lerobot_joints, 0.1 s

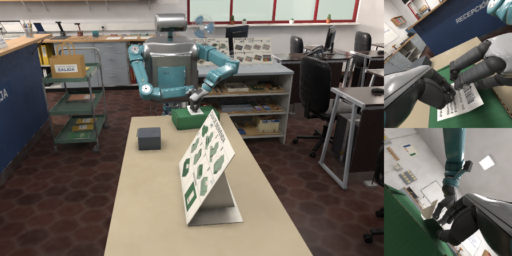R joints 55 -6 -88 87 -52 -94 77, 532 92 113, 84 -15 -52, 54 9 84, 27, tips 16 19 124, 20 60 125, 4 61 125. L joints 89 30 -82 72 105 -62 -30, 577 94 90, -16 -2 -99, -36 93 4, 0, tips 13 -43 122, 22 -49 125, 3 -48 123. Torso joints 231. Base. Camera 2313 -190 715, -91 14 -39, 15 99 0
{"right_j1.pos": 54.5, "right_j2.pos": -5.5, "right_j3.pos": -88.0, "right_j4.pos": 87.4, "right_j5.pos": -52.1, "right_j6.pos": -93.9, "right_j7.pos": 77.5, "right_grip.pos": 28, "right_thumb_x.pos": 16.1, "right_thumb_y.pos": 18.8, "right_thumb_z.pos": 123.7, "right_index_x.pos": 20.4, "right_index_y.pos": 60.1, "right_index_z.pos": 125.2, "right_middle_x.pos": 4.2, "right_middle_y.pos": 61.0, "right_middle_z.pos": 124.8, "left_j1.pos": 89.3, "left_j2.pos": 29.9, "left_j3.pos": -82.1, "left_j4.pos": 72.4, "left_j5.pos": 104.5, "left_j6.pos": -62.1, "left_j7.pos": -30.4, "left_grip.pos": 0, "left_thumb_x.pos": 13.3, "left_thumb_y.pos": -42.7, "left_thumb_z.pos": 121.6, "left_index_x.pos": 22.3, "left_index_y.pos": -48.5, "left_index_z.pos": 124.6, "left_middle_x.pos": 3.4, "left_middle_y.pos": -48.0, "left_middle_z.pos": 123.1, "t1.pos": 231.1, "forward.pos": 0.0, "left.pos": 0.0, "turn_left.pos": 0.0}

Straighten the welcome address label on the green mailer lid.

{"right_j1.pos": 53.8, "right_j2.pos": -5.3, "right_j3.pos": -88.5, "right_j4.pos": 89.3, "right_j5.pos": -52.9, "right_j6.pos": -95.2, "right_j7.pos": 76.4, "right_grip.pos": 39, "right_thumb_x.pos": 14.6, "right_thumb_y.pos": 14.5, "right_thumb_z.pos": 123.4, "right_index_x.pos": 21.2, "right_index_y.pos": 66.2, "right_index_z.pos": 125.6, "right_middle_x.pos": 4.2, "right_middle_y.pos": 67.6, "right_middle_z.pos": 125.2, "left_j1.pos": 88.8, "left_j2.pos": 29.8, "left_j3.pos": -82.3, "left_j4.pos": 72.1, "left_j5.pos": 104.5, "left_j6.pos": -62.0, "left_j7.pos": -30.7, "left_grip.pos": 1, "left_thumb_x.pos": 13.3, "left_thumb_y.pos": -40.4, "left_thumb_z.pos": 121.8, "left_index_x.pos": 22.6, "left_index_y.pos": -50.3, "left_index_z.pos": 125.4, "left_middle_x.pos": 2.4, "left_middle_y.pos": -51.8, "left_middle_z.pos": 126.1, "t1.pos": 230.8, "forward.pos": 0.0, "left.pos": 0.0, "turn_left.pos": 0.0}
